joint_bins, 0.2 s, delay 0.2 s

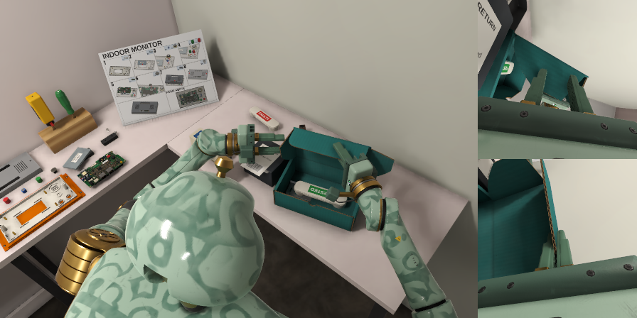R joints 53 28 -45 101 -143 19 -90, 641 -29 216, 70 72 5, -7 0 100, 2. L joints 47 32 -26 84 -83 54 17, 643 137 163, 47 -88 -6, 14 1 99, 34. Torso joints 253. Base. Camera 2 -180 891, 55 40 -74, 49 -86 -11

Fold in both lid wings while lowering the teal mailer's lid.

129 127 134 133 125 151 130 0 142 132 122 131 126 134 148 80 128 128 128 128
